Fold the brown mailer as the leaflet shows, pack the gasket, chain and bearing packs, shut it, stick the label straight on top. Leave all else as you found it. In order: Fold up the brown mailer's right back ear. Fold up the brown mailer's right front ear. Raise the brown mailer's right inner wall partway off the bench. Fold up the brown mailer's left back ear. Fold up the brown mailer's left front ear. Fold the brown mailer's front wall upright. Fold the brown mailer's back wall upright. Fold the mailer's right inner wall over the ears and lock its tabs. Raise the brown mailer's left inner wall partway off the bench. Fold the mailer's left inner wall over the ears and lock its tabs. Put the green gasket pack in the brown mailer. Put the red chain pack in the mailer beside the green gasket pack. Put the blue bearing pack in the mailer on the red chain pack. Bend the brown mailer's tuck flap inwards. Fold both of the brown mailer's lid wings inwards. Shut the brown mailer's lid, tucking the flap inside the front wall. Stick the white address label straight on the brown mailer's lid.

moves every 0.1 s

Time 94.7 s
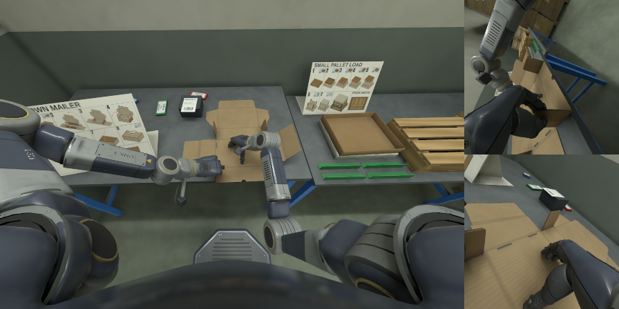C557 R506658352482598494449496586092t516491624i521600626m505596624r488600622l472600605e538629260 L482647323504588548400508494000t514457623i523445624m506443626r489457556l478458551e395553297 E500557

Rt499504501m499506502r500500499
Rm498507502
R502518495t498505501m498508502 L499498505497499500500
R502520495m498509502 L498495511494498500500
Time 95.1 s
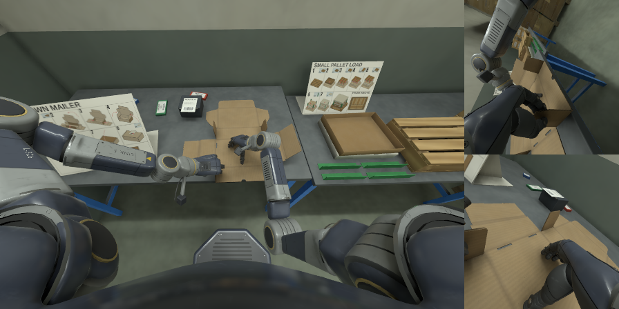C557 R506658352482598495449495586092t515491624i521600626m504596625r488600621l472600605e538629260 L482646324504589545401508493000t514457623i523445624m506443626r489457556l478458551e395552297 E500557

Rt499506501m498509501 L498494515490498500500
R503521496t499506501m498510501 L499495516486499499500t500484493
Rt499506501m498510501 L499497517484500499500
Rt499506501m498511501 L499498517484500500500
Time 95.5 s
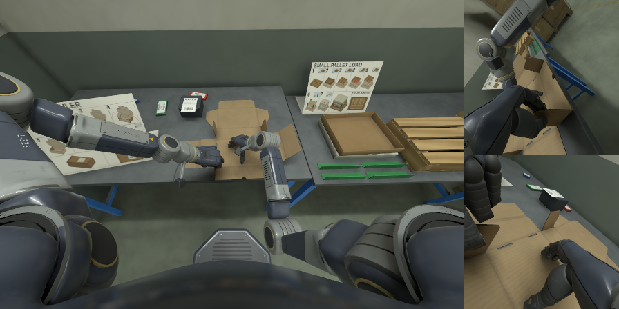C557 R506658352482598495449495586092t515492624i521600626m504598625r488600621l472600605e538629261 L482644329505597524401507491000t514457623i523445624m506443626r489457556l478458551e401542301 E500557

Rt499506501 L499499518484499500500
Rt499506501m498511500 L499500519484499500500
Rt499506501m498511500 L498502520484499500500
Rm498511500 L498504520484499499500
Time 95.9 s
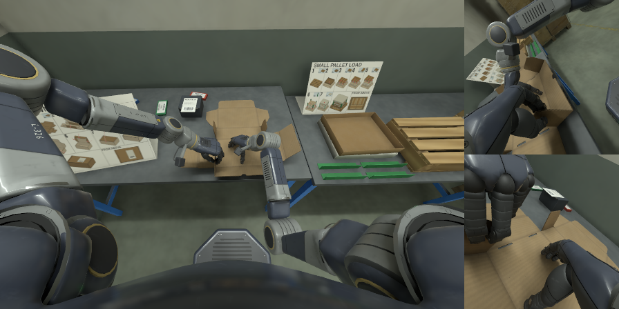C557 R506658352482598495449496586091t515493624i521600626m504599626r488600621l472600605e538629261 L482644334506600500401506489000t514456622i523445624m506443626r489457556l478458551e410536306 E500557

Rm498512500 L498506520484500499500e513511511
L498507520484500500500e511518511
L497508515488499501500e508515508
Rt498506501m498512499 Le504508504
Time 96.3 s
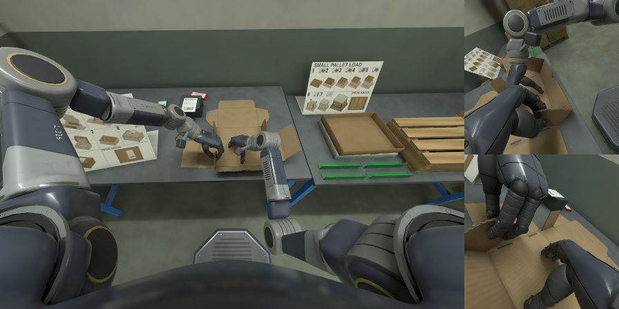C557 R506658352482598494449496586093t515493624i521600626m504602626r488600621l472600605e538629261 L482644338507598480401504488000t514456622i523444624m506443626r489457556l478458551e415541310 E500557

Rt498507502 L498506504499500501500
Rm498508499
R502521497t499507501m499504500
Rt500509502i500497501m500499501
